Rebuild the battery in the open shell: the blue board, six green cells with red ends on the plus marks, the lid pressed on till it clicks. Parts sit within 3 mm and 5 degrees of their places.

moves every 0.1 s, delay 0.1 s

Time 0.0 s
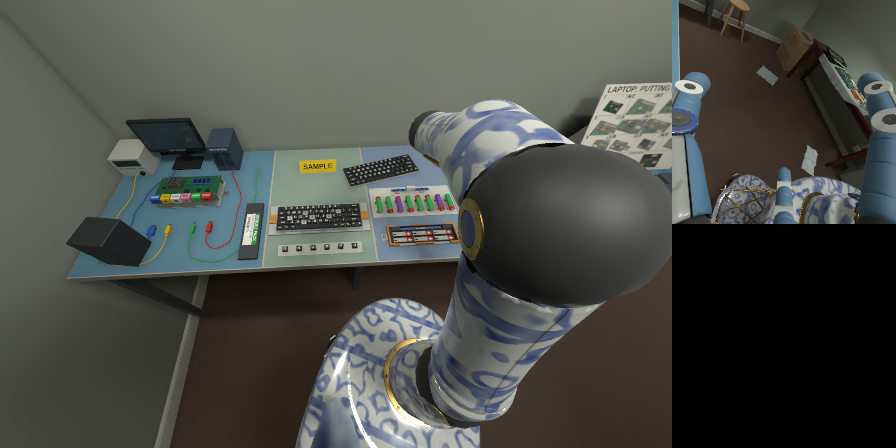C558 R593589312581531450450491414142t500418647i571541647m429541647e532532272

hold
R500499500t500506500i495497500m505497500
Rt500512500i490494500m510494500
R500499500i490494500m510494500
R500499500t500509499i491495499m509495499
Rt500506500i491495500m509495500
Rt500506500i490495500m510495500
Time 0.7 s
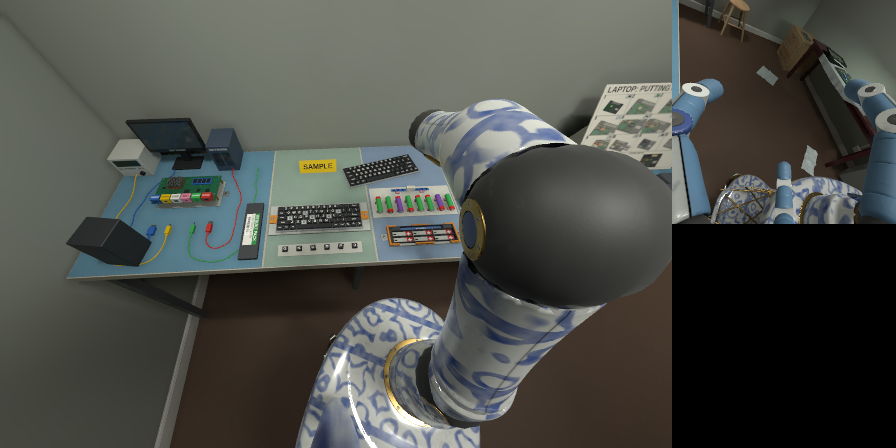C558 R593588312581531450450491414122t500430647i560534647m440534647e532532272

Rt500506500i490494500m510494500
Rt500507500i490494500m510494500
Rt500507500i490494500m510494500 B500500504
Rt500508500i490494500m510494500 B500501515
Rt500508500i490494500m510494500 B500501530
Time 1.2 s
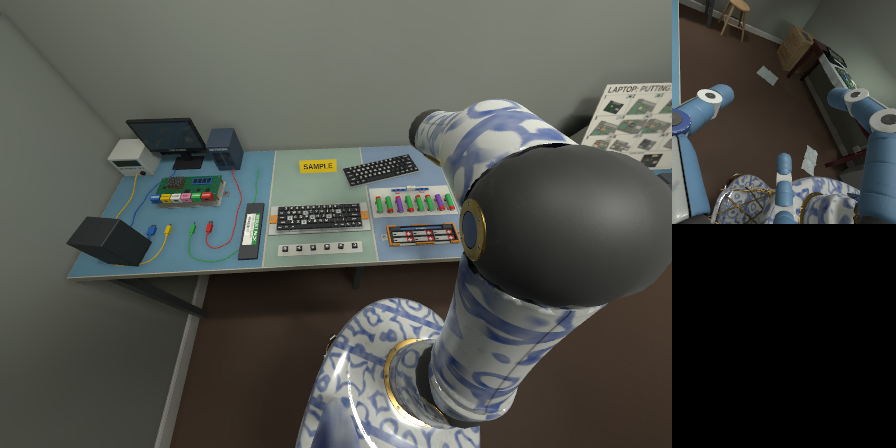C558 R593588312581531450450491414094t500440647i546526647m454526647e532532272

Rt500509500i490494500m510494500 B499502545
Rt500509500i489494500m511494500 B499502557
Rt500509500i489494500m511494500 B499503565
Rt500512500i489494500m511494500 B499503568
Rt500512500i489494500m511494500 B499503568
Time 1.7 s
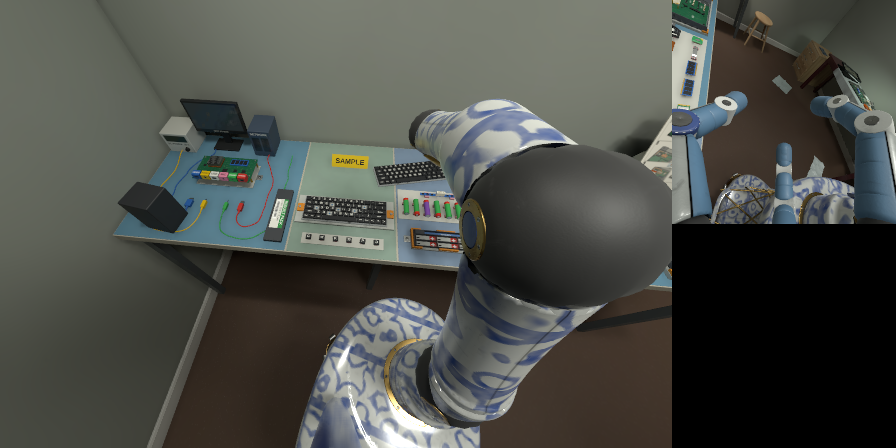C558 R593588312581531450450491414062t500454647i531518647m469518647e532532272

Rt500512500i495497500m505497500 B499503563
Rt500512500i495497500m505497500 B499502554
Rt500512500i497498500m503498500 B499501542
Rt500503499i495497498m505497498 B500501528
Rt500501500i498499500m502499500 B500501512
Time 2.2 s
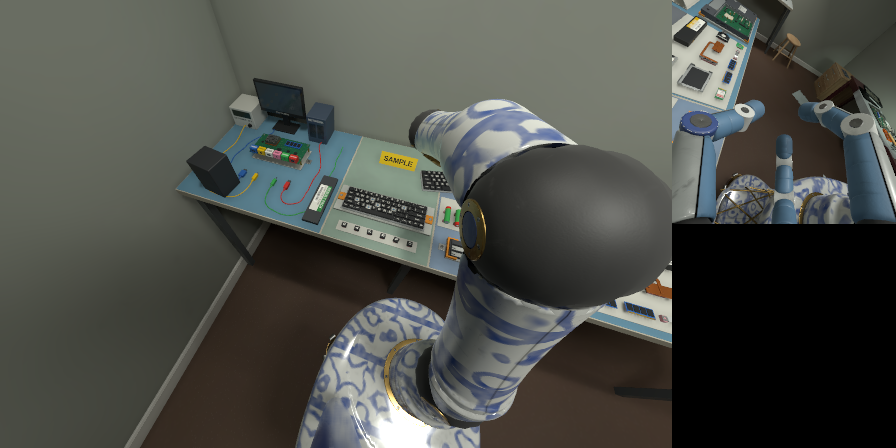C558 R593588312581531450450491414035t500472647i521512647m479512647e533532272

Rt500502499i499499499m501499499
Rt500512497i489493495m511493495
Rt500501500i501500500m499500500
Rt500499500i500500501m500500501
Rt500498502i506504503m494504503
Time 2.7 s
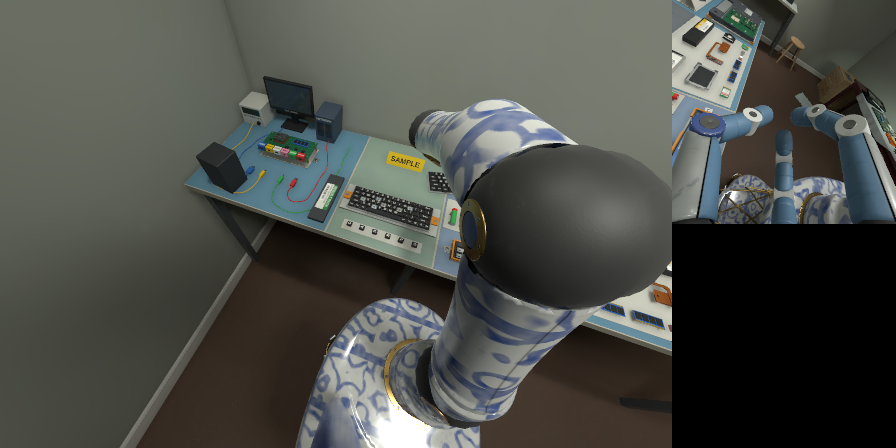C558 R593588312581531450450491414017t500480645i513507644m487507644e532532272

hold
hold
hold
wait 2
R501502501502500500500
R503506504506501499500
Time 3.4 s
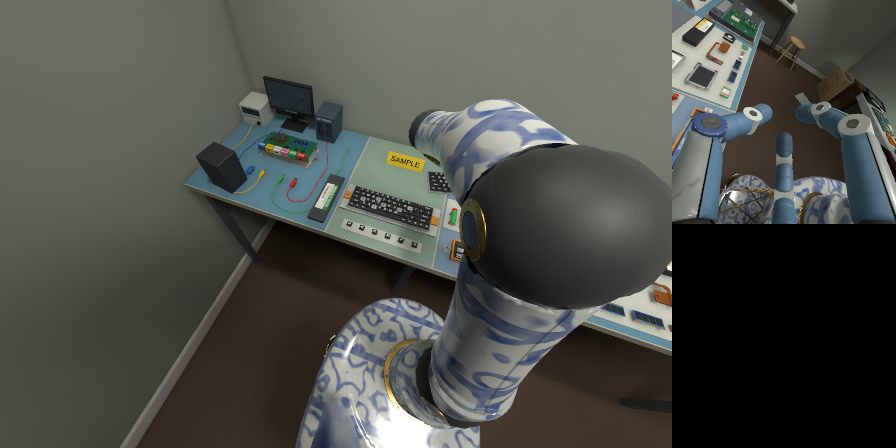C558 R593588312581531450450491414028t500478647i519511647m481511647e532532272

R505510507510503498500e502501506
R506514510515504497500e505502508
R508518512519505496500e505502509
R510523514523507496500e507502511
R511528517527509497500e510503512
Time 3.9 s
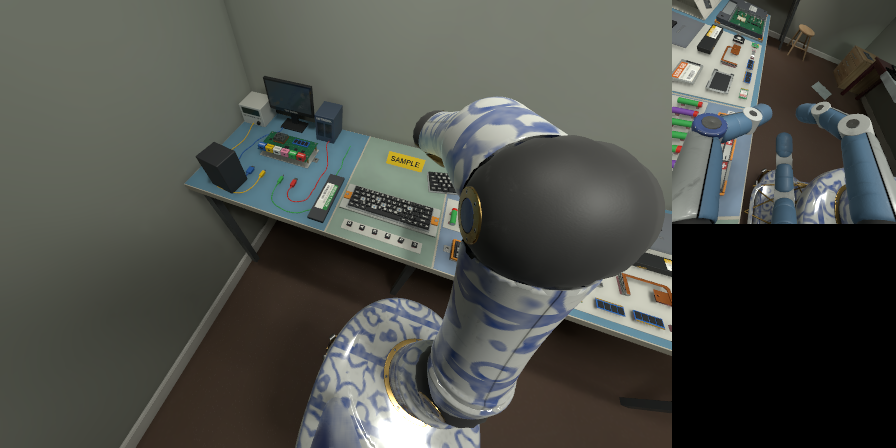C558 R595595316579538453445513418028t500478647i519511647m481511647e534533275

R512531519530511497500e512504512
R513534521533514497500e515504513
R513537522536517498500e518504513
R513539523538521500500e522504512
R513540524540525501500e525504510
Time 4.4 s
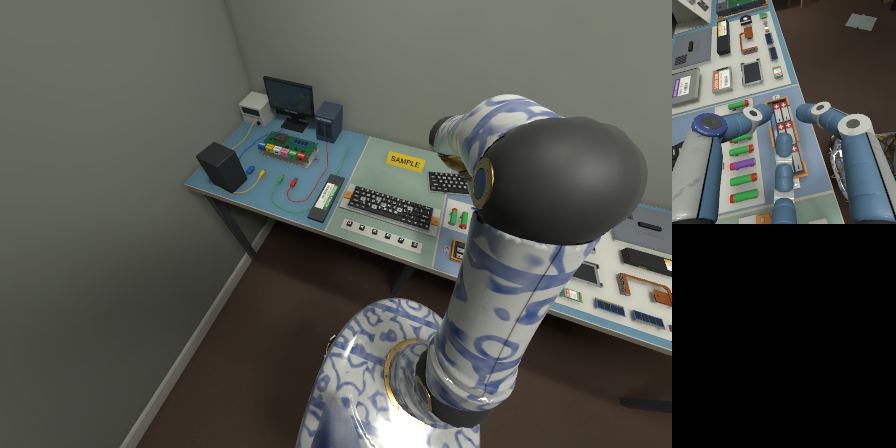C558 R602614327572558462431556455028t500478647i519511647m481511647e540535284

R513539524540528502500e528504508
R511536525540530504500e530504505
R511533527541534506500e532504502
R511528527540536508500e533504498
R512523527538537510500e533504495
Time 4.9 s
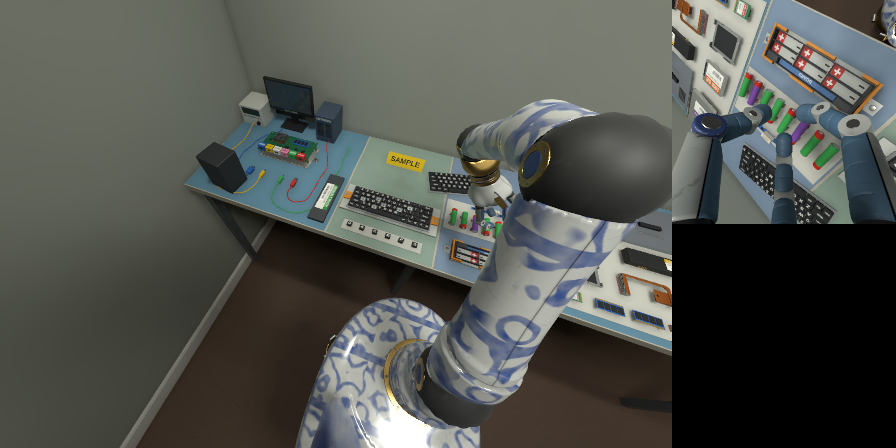C558 R608636342553583481429555543028t500478647i519511647m481511647e556538289

R512516527536537511500e532504492
R513509526533537511500e530504489
R514503523530535512500e528503487
R514499521528533513500e525503486
R515494519525529512500e522502486
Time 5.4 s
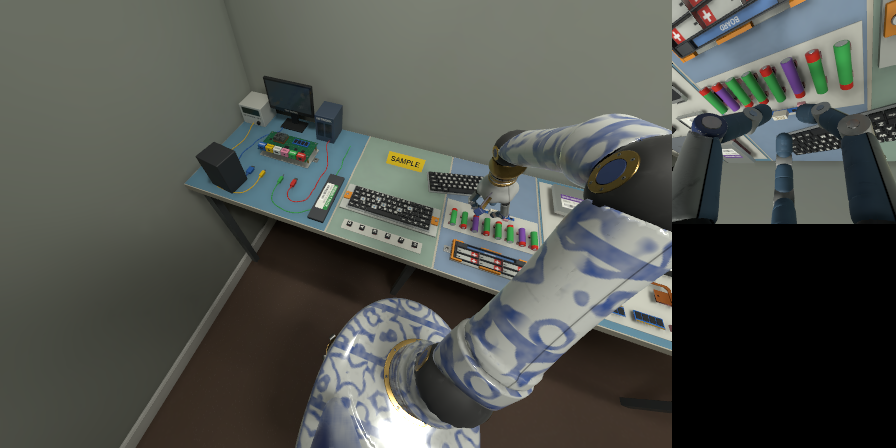C558 R614644357531594510479497598028t500478647i519511647m481511647e573541285

R514492516521525510500e518502487
R512492512517520509500e514502489
R510493509513515507500e511502490
R507494506509510505500e508501493
R504497503505505503500
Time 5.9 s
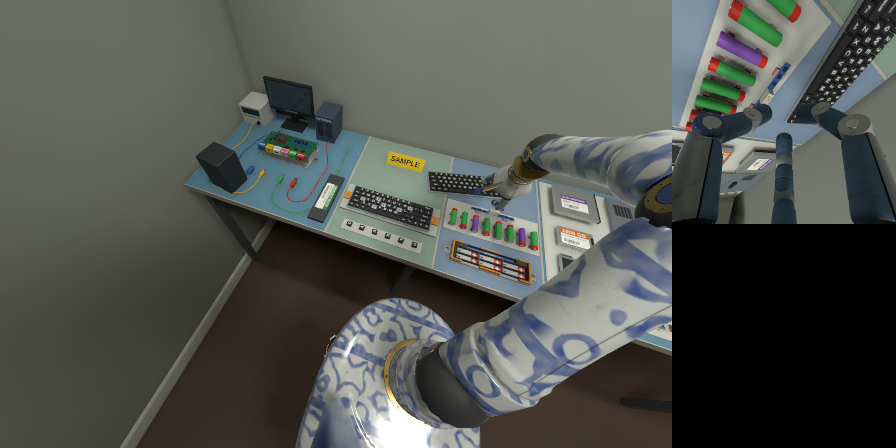C558 R621640366524592532526462589028t500478647i519511647m481511647e582542279

hold
hold
R504505501497500502500
R510511503493500504500
R516519506489501507500
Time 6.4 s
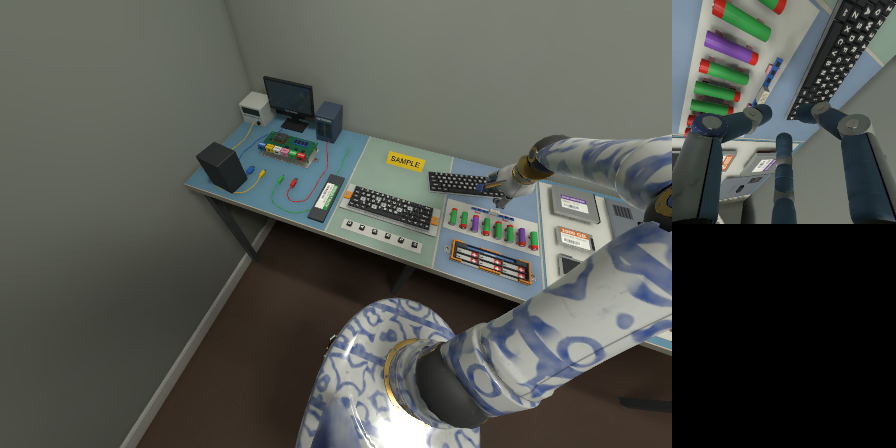C558 R623641367522592534532461586028t500478647i519511647m481511647e585544279

R520524507486501509500
R522529507484500510500
R521531506484500509500
R516527505488501507500
R512521503492501505500
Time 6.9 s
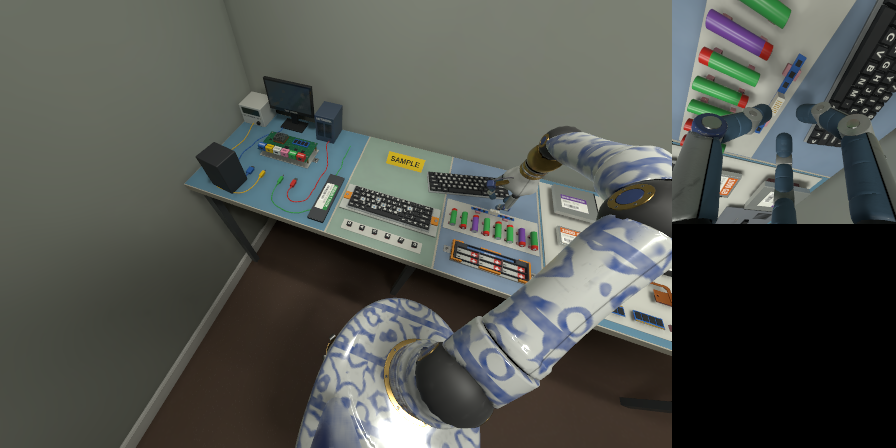C558 R633655369506600508536491593028t500478647i519511647m481511647e599565294

R506513501496500502500
R502507501
R500502500
hold
hold
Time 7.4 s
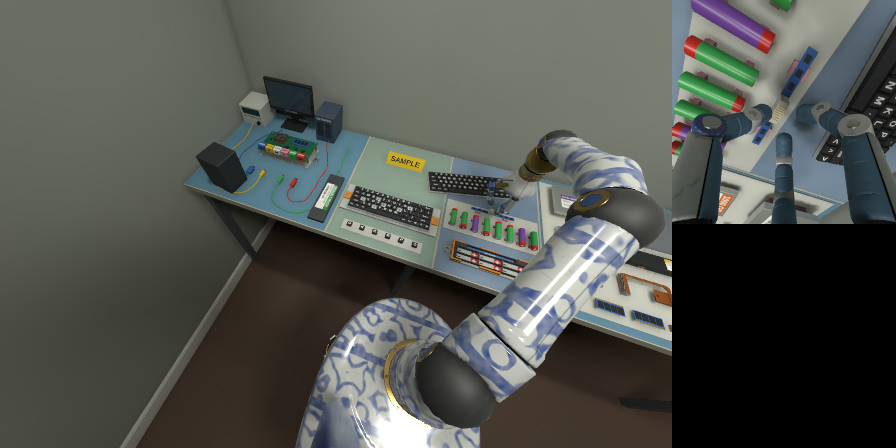C558 R636662370501600500537500593028t500478647i519511647m481511647e601574300

hold
R500502500
R500505500
R500508500
R500509500499499500500
R500508500
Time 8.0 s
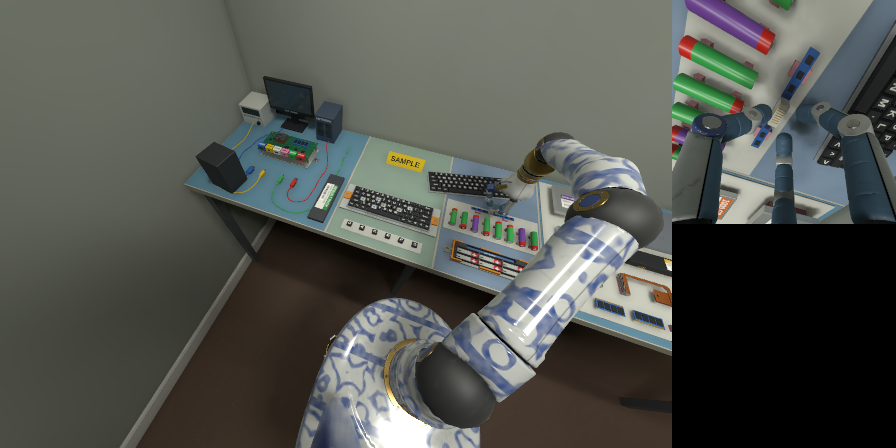C558 R636664370501600500537499593028t500478647i519511647m481511647e602575301

R500506500500500500500
hold
hold
hold
Rt500505500i495497500m505497500
hold
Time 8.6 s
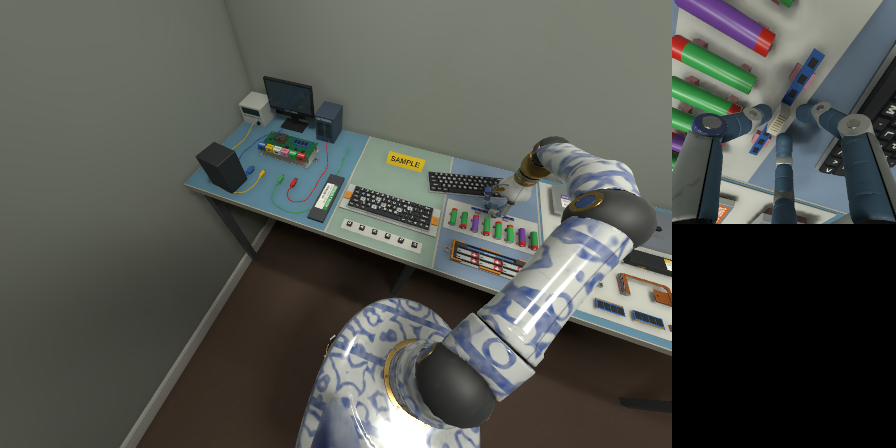C558 R636666370501600499537500593028t500478647i519511647m481511647e602577301

Rt500505500
Rt500505500i495497500m505497500
Rt500505500i495497500m505497500
Rt500501500i495497500m505497500
Ri500499499m506496499
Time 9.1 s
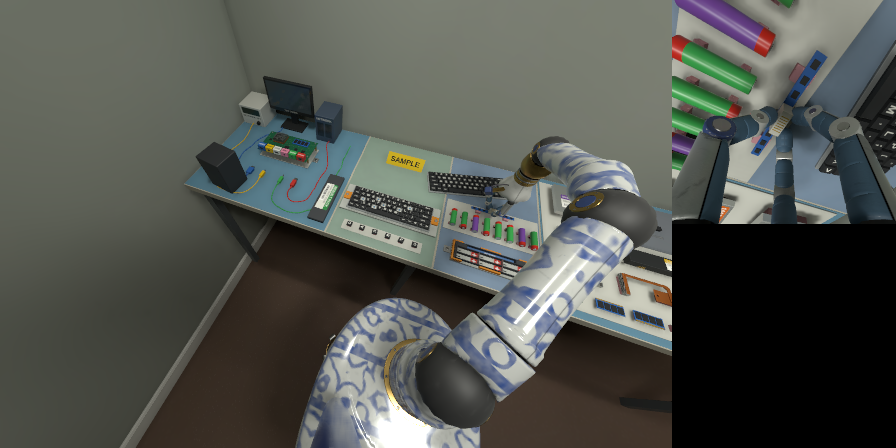C558 R636666370501600499537500593014t500484648i513508648m487508648e602577301

Rm506495499
Rt500504498i496497498m503497498
Rt500508497i491495497m505496497
Rt500511495i489493495m508495494
Rt500510496i492494496m508494495
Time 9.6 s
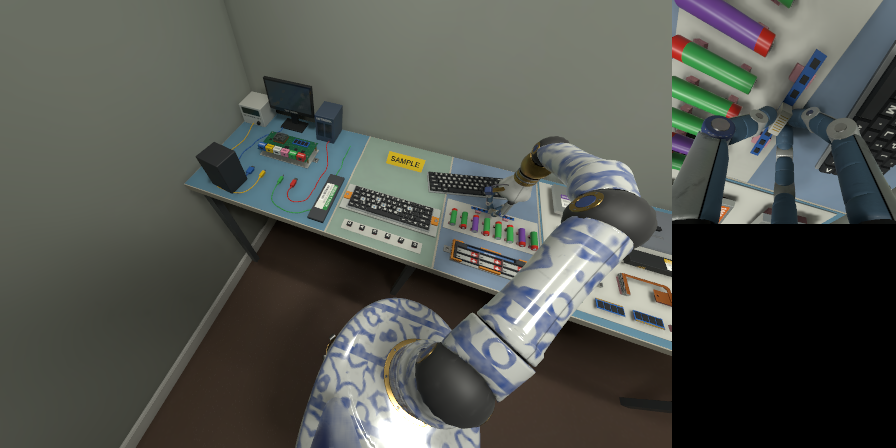C558 R636666370501600499537500593010t500484647i509507646m491507647e602577301

Rt500509496i495494496
Ri496493497m505493497
Rm504493497
hold
Ri493494496m506494496
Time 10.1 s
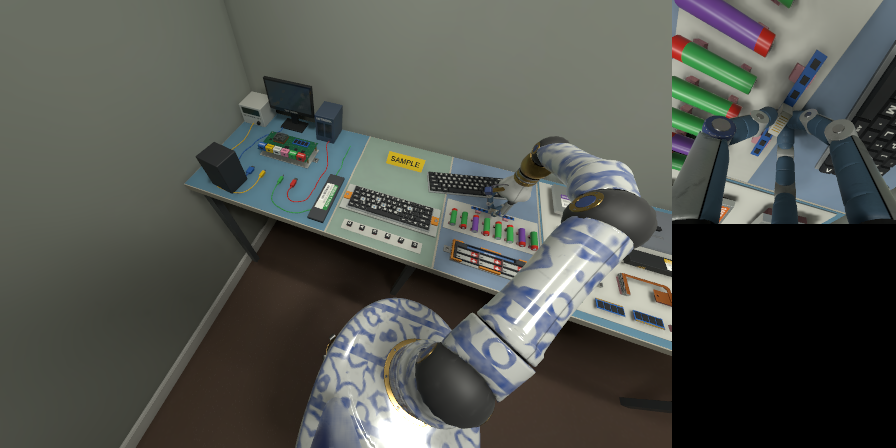C558 R636666370501600499537500593007t500484647i508506646m493506646e602577301

hold
R500499500
R500496500
R500491500
R499488499
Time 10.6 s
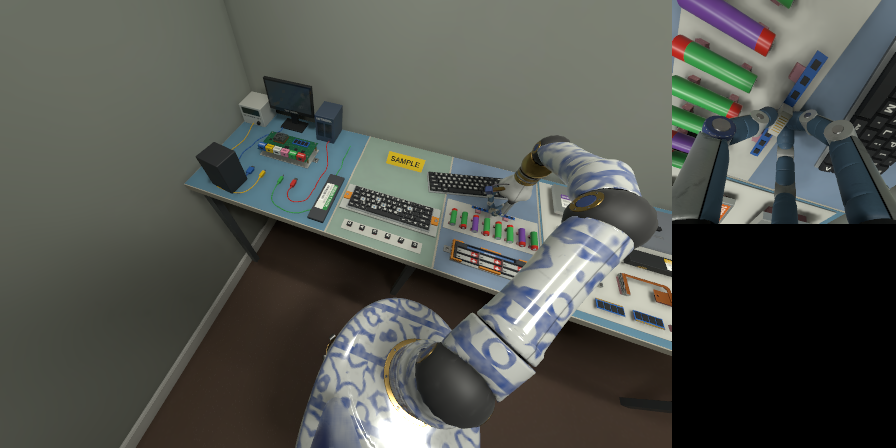C558 R636665370501600499537500593007t500484647i507506646m493506646e602576301

R498486497
R496488489
R492492477499500501500
R486496463498500502500e500472473
R481498450497500502500e497466465
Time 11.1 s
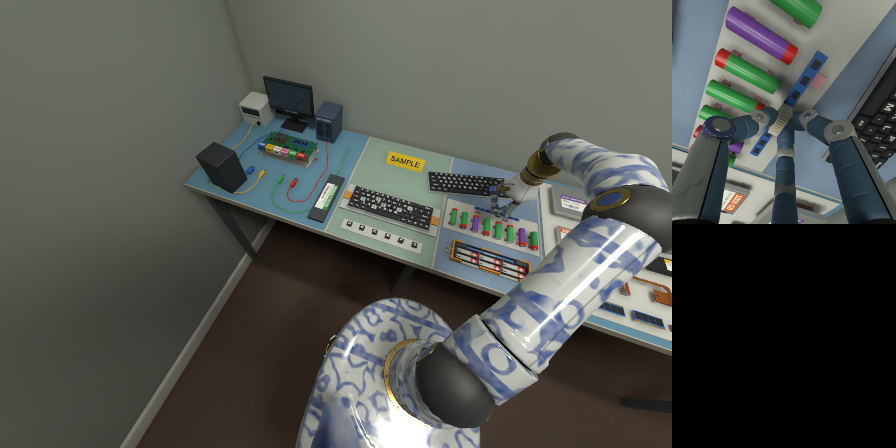C558 R633660362501600499537501593007t500484647i507506646m493506646e601569296

R478500444497500502500i495494496m506494495e493466465
R478502443497500502500e490469467
R481503451497499502500e490476473
R486503464
R492504478498500501500
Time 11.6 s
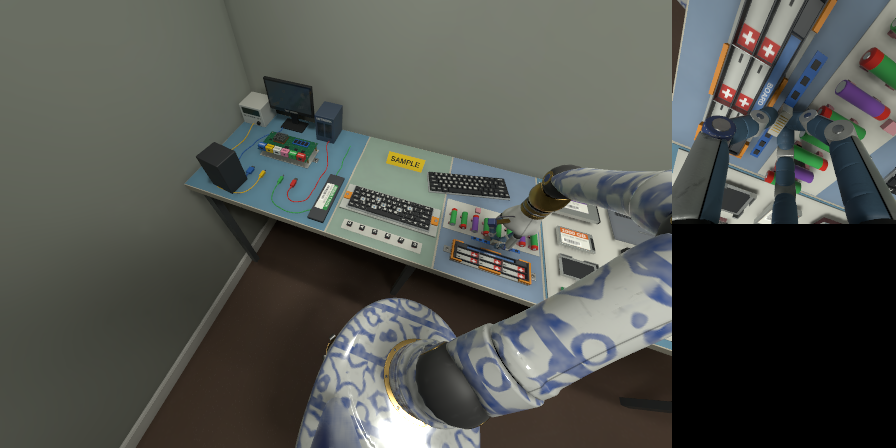C558 R622660335499600495536505593007t500484647i507506646m493506646e596551279

R497503491
R499502498499500501500
hold
hold
hold
R500500501499500501500
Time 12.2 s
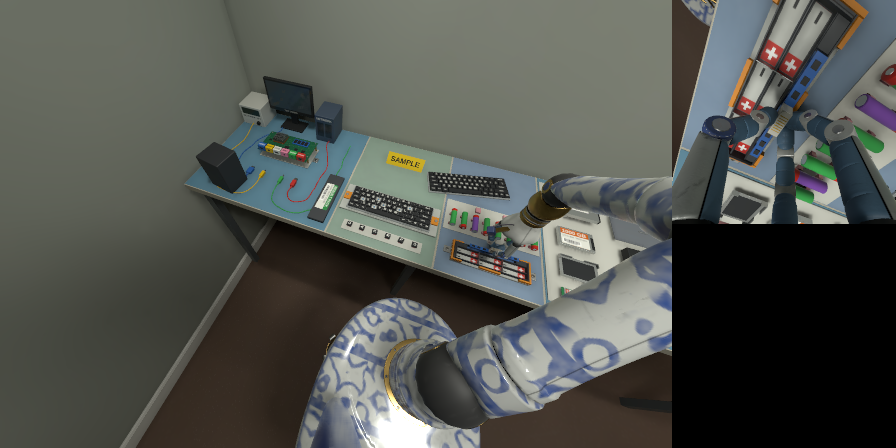C558 R620662330497600493536507593007t500484647i507506646m493506646e595549276

R501500501i496493497m505494497
R501502502499499501500
R500504501499499501500
R500507500
R500508500i494495496m506494496
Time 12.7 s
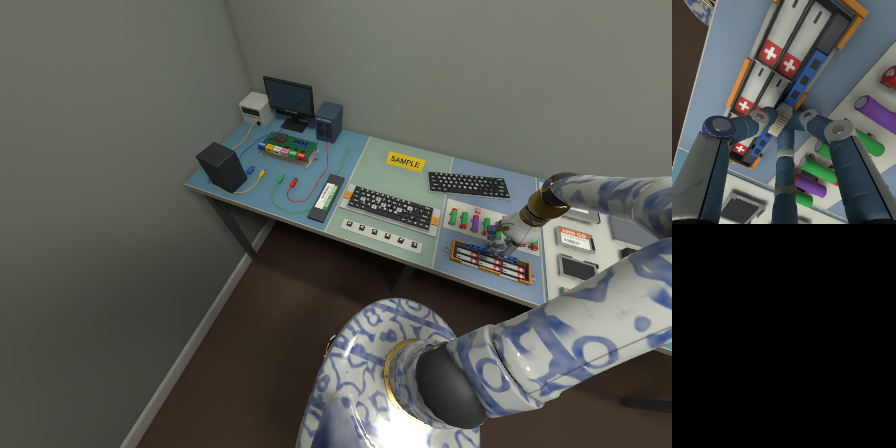C558 R621663331496600492535509593007t500484647i507506646m493506646e597551277

R500507500
R500506500
Rt500504498i499497498m501497498
Rt500497499i508502500m492502500
Rt500492499i514506501m486506501
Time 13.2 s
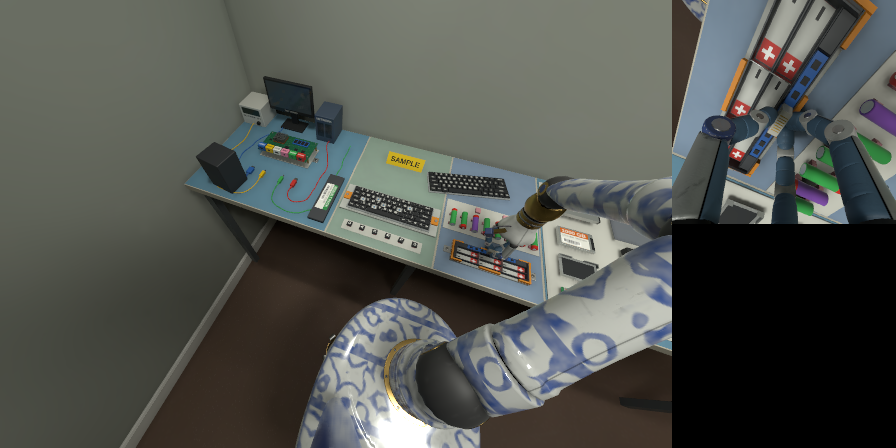C558 R621665331496600492535509593007t500484647i507506645m493506645e598552278

Rt500492499i515507502m485507502
Ri515507503m485507503
Rm488506503
Ri504502501m494503502
Rt500500501i502501501
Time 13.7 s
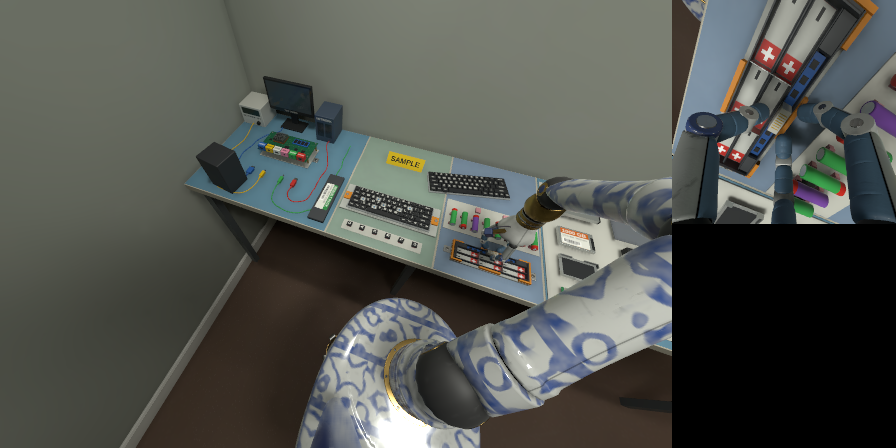C558 R621666331496600492535509593032t500475646i521512646m479511646e598553278

Rm497502502
R500501500t500501500
Rm497503502
Ri500501501
R500500500
R500496500
R500490500
R498484502500497501500i499499500m501500500
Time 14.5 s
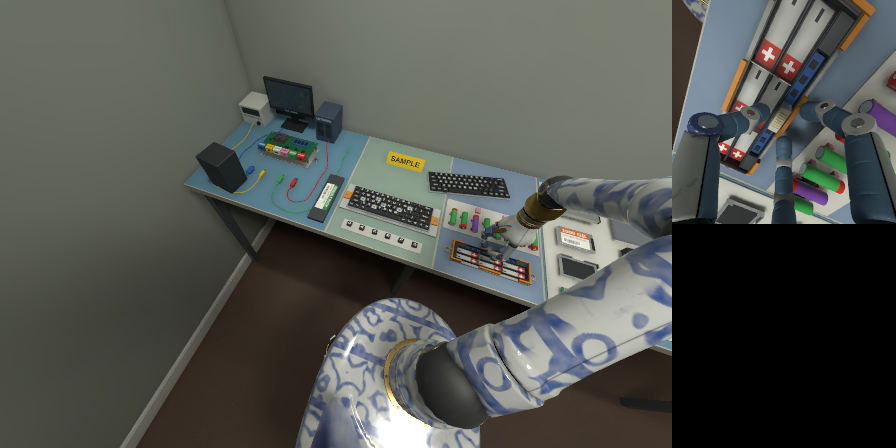C558 R621664331496600492535509593036t500476646i522513647m476514648e597552278

R496482506501492501500i499499499m502498499
R493487512501484500500m503498499
R489493517501476500500
R484497525502467500500
R480499530503460501500e505509509
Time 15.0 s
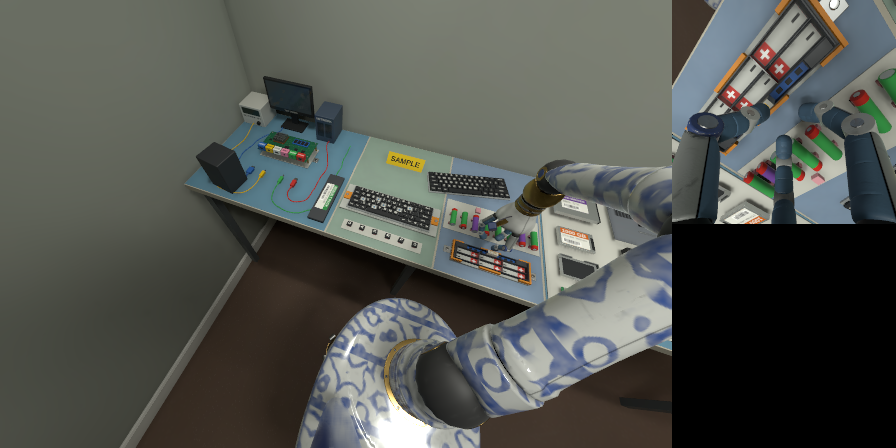C558 R617658337497600492505508600033t500476646i521512646m478512647e595550278

R477500534504453501500e508513512
R476500537504450500500e507514514
R476501535504452500500
R479503531503458501500
R484504525503466501500
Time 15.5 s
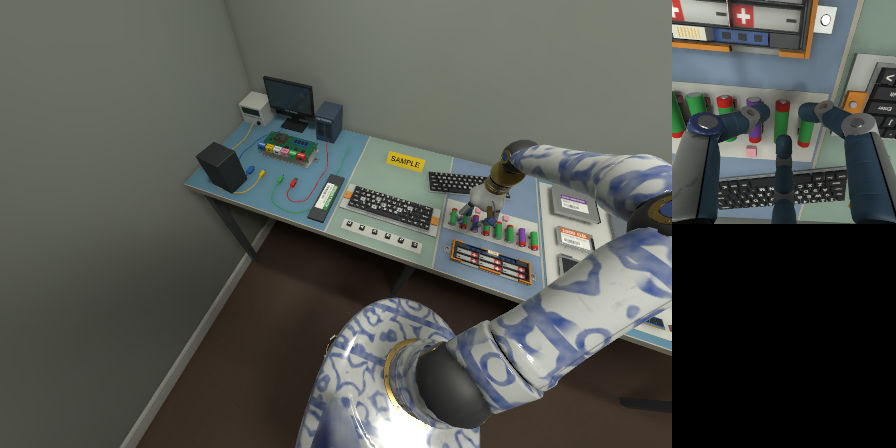C558 R604658356501600498426502567033t500476646i521512646m479512647e599557285

R488505519503474500500
R492504511502484500500
R495502506501491500500
R498502503
hold
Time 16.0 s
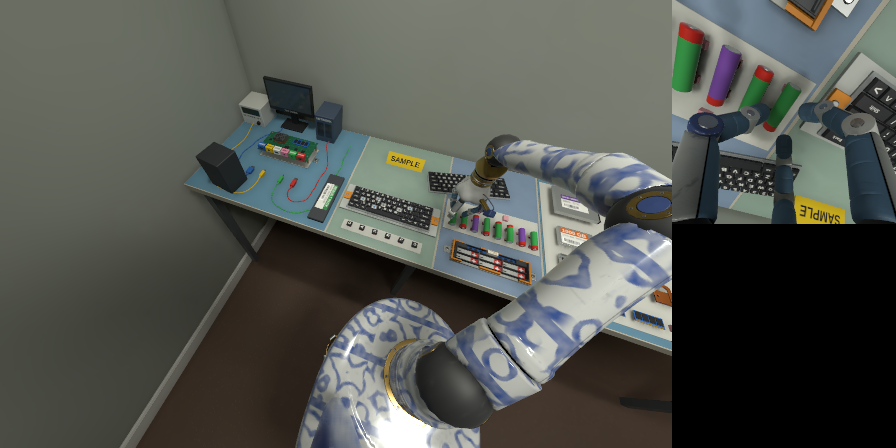C558 R599660364500600500407500536033t500476646i521512646m479512647e600562291

R501500500500500500500
hold
hold
R499503500
R498506501
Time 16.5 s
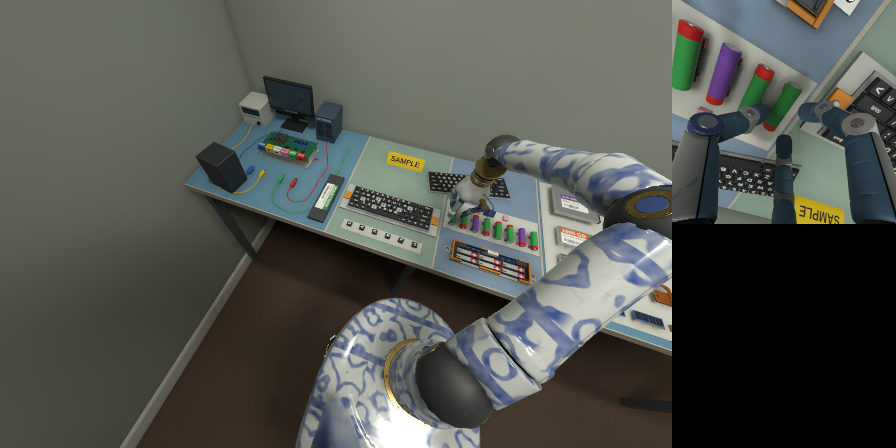C558 R599661365500600501407500536033t500476646i521512646m479512647e600563291

R498510502
R499512501
R499511500
R499508500
R500504500499501500500
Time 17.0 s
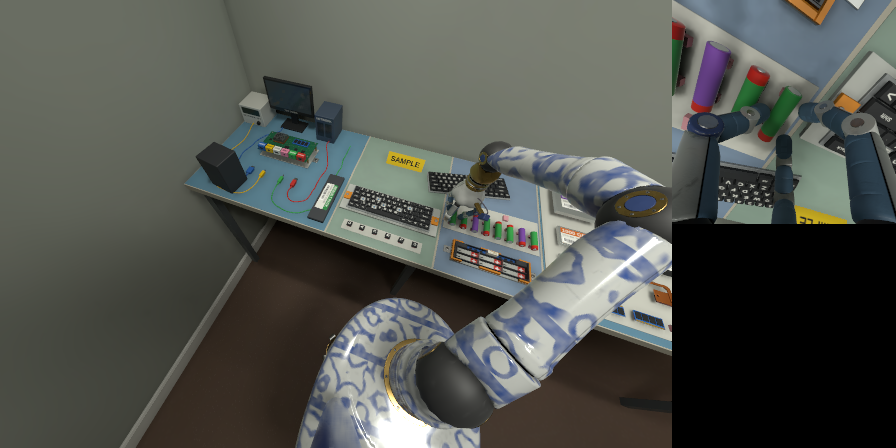C558 R598666365500600500407500536033t500476646i521512646m479512647e600565293

hold
R500500500500500500500
hold
Rt500502500i498499500m503498500
Rt500504500i496498500m505497500
Rt500504500
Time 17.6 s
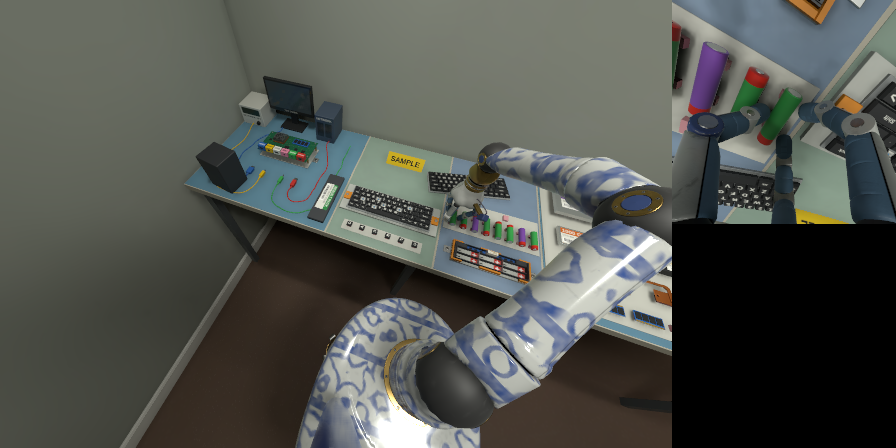C558 R598667365500600500407500537032t500476646i521512646m479512647e600566294

Rt500504500i496498500m505497500
Rt500499500i496497500m505497500
Rt500499500i496497500m505497499
Ri496497500m506496499
Ri495497500m506496499
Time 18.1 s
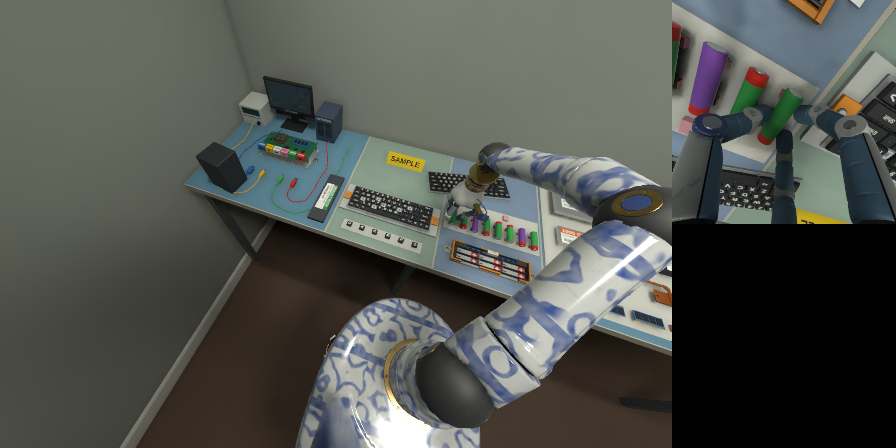C558 R598667365500600500407500537023t500477647i516510647m485509647e600566294

Ri495497500
Ri495497500m505496500
Ri495496499m505496499
Ri494496499m506495499
Ri494495499m507495499
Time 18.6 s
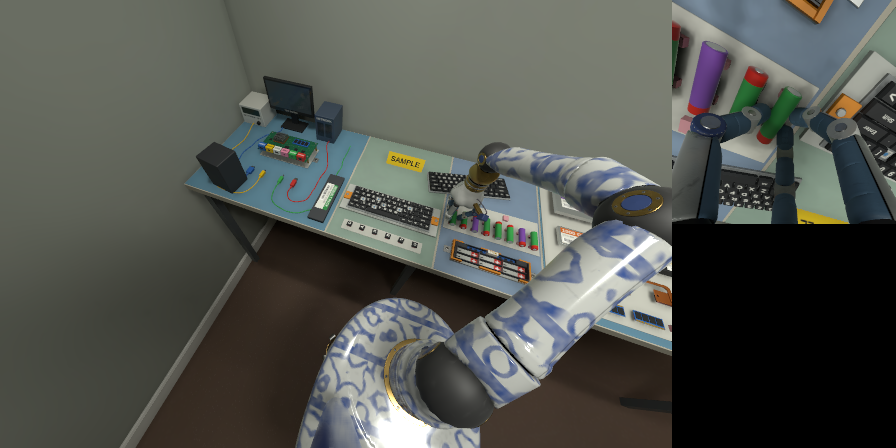C558 R598667365500600500407500537017t500477647i511508648m490508648e601566294

Ri494495499
Rt500503499i497497498m504496497
Rt500506498i493494495m507493495
Rt500510496i490492492m510491492
Rt500511496i488491492m512490492
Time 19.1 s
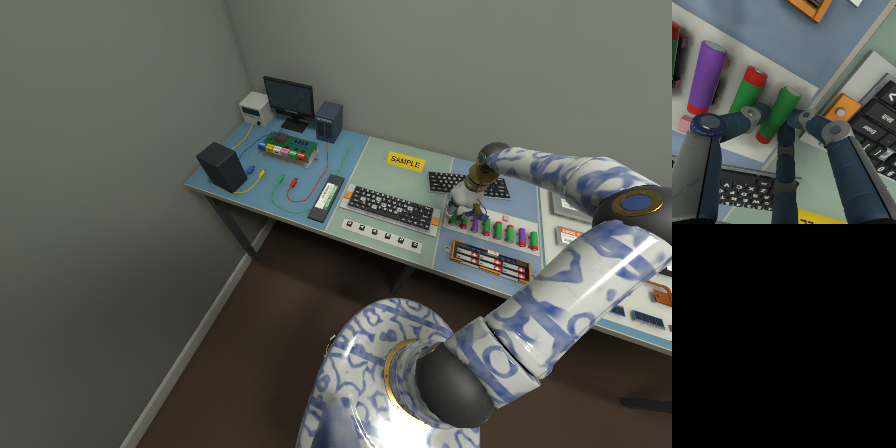C558 R598667365500600500407500537012t500476647i508506648m493506648e601566294

hold
Rm511491492
hold
hold
R501495500
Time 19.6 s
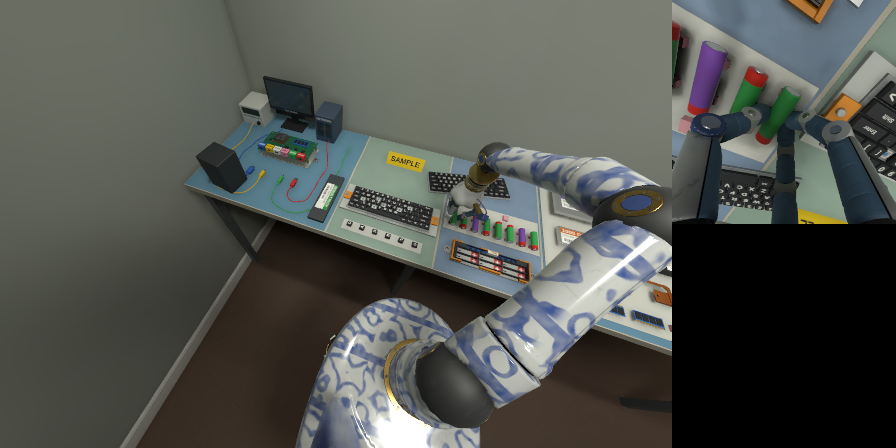C558 R598667365500600500407500537010t500477647i507506646m495506647e601566294

R501489499500501500500
R500484496501505501500
R501482492503511502500
R503486486505519502500e499482478
R503492480506527503500e498480474
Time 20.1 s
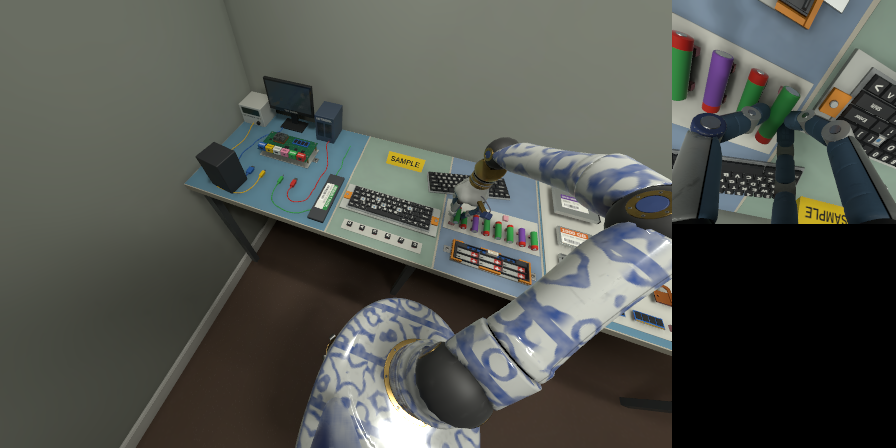C558 R599661363499600502411498545010t500476647i506505646m494505647e600561289

R503497473507536504500
R504499468509542504500
R505500465511546505500
R505500464511548505500
R504501467509545505500
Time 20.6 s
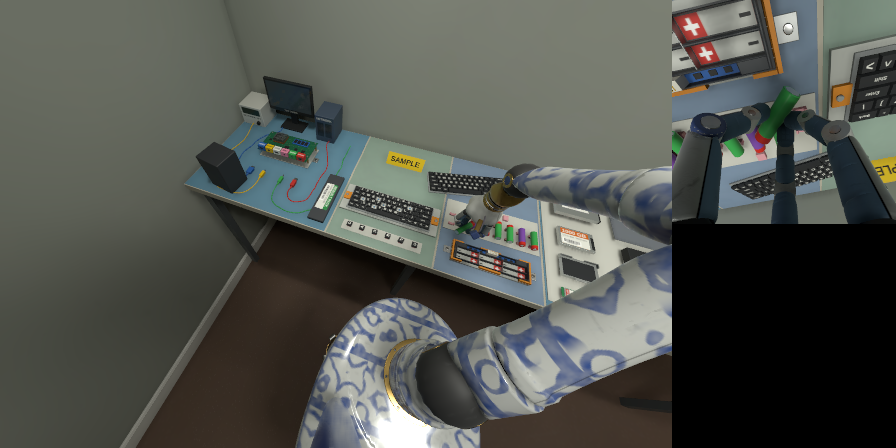C558 R601659348500598520462482591010t500476647i506505646m495505647e592546273

R503502471508540505500
R503504477507531504500
R502506483505522502500
R501506490503514501500
R501505495501507501500
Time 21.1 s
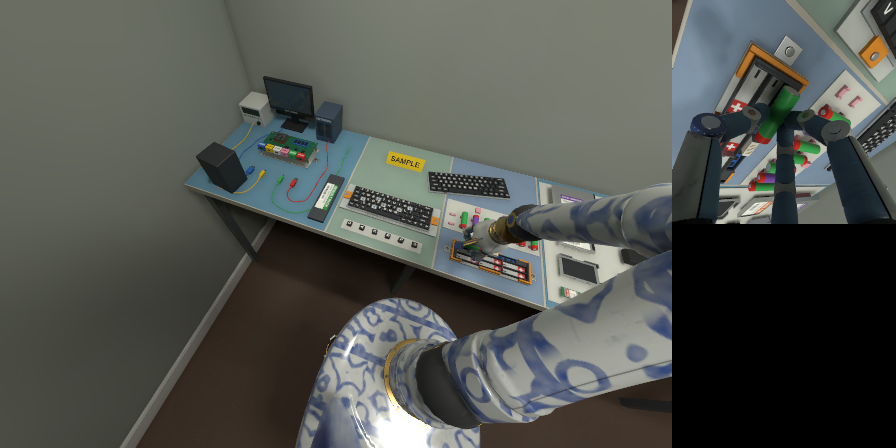C558 R603661334511594532528467590010t500476647i506505646m494505647e578537268

hold
hold
hold
hold
R500501500500501500500
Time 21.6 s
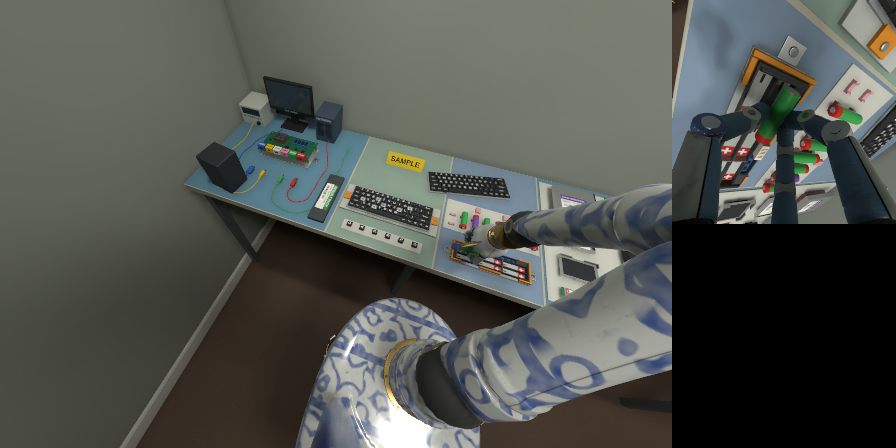C558 R603662333512594532534466588010t500476647i506505646m494505647e577537269

R499502500
R499502501
R500502500
R500502500
R500502500t500509497i496496496m505496496
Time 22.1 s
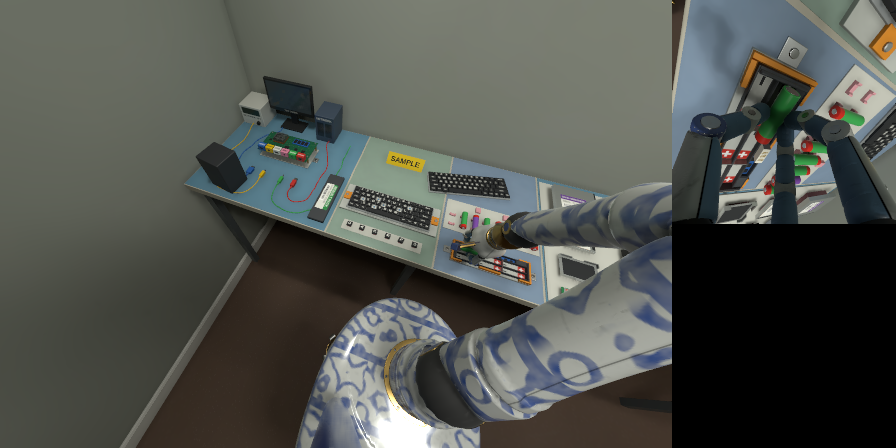C558 R603663333512594532535466587010t500476647i506505646m494505647e577537271

R500502500t500503498i506503499m493502499
Rt500500499i514507500m485507500
Rt500499499i515507501m484507500
R500499499i514506502m485506501
R500498499i506503500m494503500
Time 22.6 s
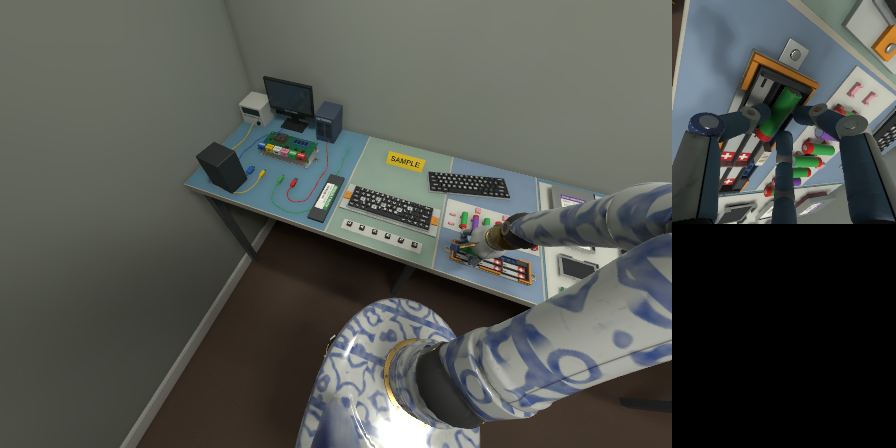C558 R603664333512594532535466587028t500476646i518511646m482511646e578537271

R499495498498500500500i501501500
R498492497495500502500m501500500
R498492495491499504500
R498495493488499505500
R497498494489500504500
